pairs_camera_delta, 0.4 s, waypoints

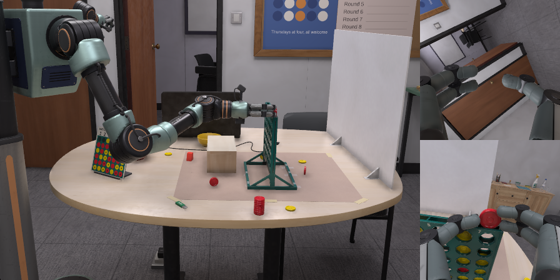R 216 -95 1408, 100 3 -1, -1 7 -100, 24, tips 0 -22 130, 12 17 130, -12 20 131. L -490 -504 2025, 16 15 97, -53 84 -4, 32, tips 0 25 130, 12 -24 131, -12 -24 131. Base. Camera 570, 0 -96 -28

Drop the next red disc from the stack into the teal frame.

R: position x=-5 y=-13 z=-13 rotation rx=+0.1 ry=+0.2 rz=-0.1 grip=+9 thumb thumb_x=+0 thumb_y=-4 thumb_z=+0 index index_x=+0 index_y=+6 index_z=+0 middle middle_x=+0 middle_y=+4 middle_z=+0 | L: position x=+0 y=+0 z=+0 grip=-1 thumb thumb_x=+0 thumb_y=+1 thumb_z=-1 index index_x=+0 index_y=+1 index_z=+0 middle middle_x=+0 middle_y=+0 middle_z=+0 | base forward=+0 left=+1 turn_left=+0.0
